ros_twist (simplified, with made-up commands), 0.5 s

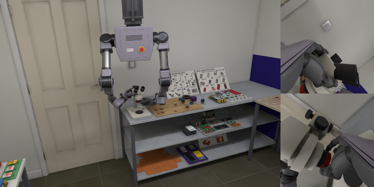R 180 -13 912, -41 91 1, 90 41 -14, 26, tips 14 19 124, 23 75 125, 5 45 63, -12 42 56, -28 40 51. L 170 22 1019, 26 -96 11, -94 -28 -18, 76, tips 15 -5 125, 25 -100 126, 5 -91 126, -12 -43 56, -28 -40 51. Base. Camera -1672 -3 1639, 94 -1 -33, -3 -100 -5

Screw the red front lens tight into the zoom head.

right_twist: {linear: {x: 0.003, y: 0.003, z: 0.000}, angular: {x: 0.00, y: -0.01, z: 0.67}}
right_gripper: {position: 0.011}
right_thumb: {thumb_x: 0.000, thumb_y: 0.000, thumb_z: 0.000}
right_index: {index_x: 0.000, index_y: 0.000, index_z: 0.000}
right_middle: {middle_x: 0.000, middle_y: 0.000, middle_z: 0.000}
right_ring: {ring_x: 0.000, ring_y: 0.000, ring_z: 0.000}
right_little: {little_x: 0.000, little_y: 0.000, little_z: 0.000}
left_twist: {linear: {x: 0.000, y: 0.000, z: 0.000}, angular: {x: 0.00, y: 0.00, z: 0.00}}
left_gripper: {position: 0.061}
left_thumb: {thumb_x: 0.000, thumb_y: 0.000, thumb_z: 0.000}
left_index: {index_x: 0.000, index_y: 0.000, index_z: 0.000}
left_middle: {middle_x: 0.000, middle_y: 0.000, middle_z: 0.000}
left_ring: {ring_x: 0.000, ring_y: 0.000, ring_z: 0.000}
left_little: {little_x: 0.000, little_y: 0.000, little_z: 0.000}
cmd_vel: {linear: {x: 0.000, y: 0.000}, angular: {z: 0.000}}
